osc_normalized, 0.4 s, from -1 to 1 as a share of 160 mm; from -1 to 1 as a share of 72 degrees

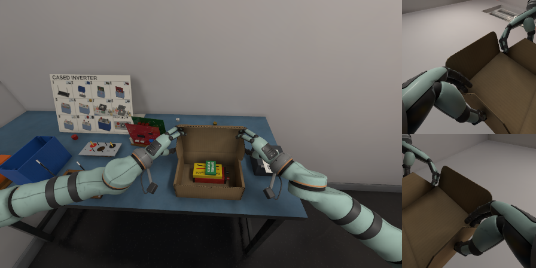R 515 -108 200, 69 48 -54, 36 43 83, 40, tips 11 14 104, 18 65 105, 3 68 105. L 514 100 200, 70 -47 -54, -36 42 -83, 49, tips 12 -8 105, 18 -70 105, 3 -69 105. Base. Camera 150 5 570, 74 4 -67, 5 -100 -1

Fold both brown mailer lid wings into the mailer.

[-0.047, -0.090, 0.081, 0.054, -0.088, 0.022, -0.31, -0.001, -0.059, 0.000, 0.000, 0.024, 0.000, -0.004, 0.018, 0.001, -0.045, 0.088, 0.079, -0.060, -0.089, -0.026, -0.20, 0.002, -0.006, 0.004, 0.000, 0.000, 0.000, 0.009, -0.007, -0.003, 0.000, 0.000, 0.000]
